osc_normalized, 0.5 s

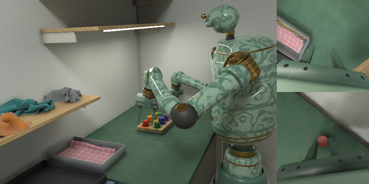R 353 -560 28, 20 -29 -94, -85 -53 -2, 34. L 470 164 151, 21 0 -98, -98 0 -21, 51. Base. Camera 331 1336 579, 13 -96 -24, -99 -12 -5

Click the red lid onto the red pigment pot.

[0.171, 0.435, 0.181, -0.002, 0.017, 0.243, 1.00, 0.000, 0.000, 0.000, 0.000, 0.000, 0.000, 0.08, 0.000, 0.000, 0.000]
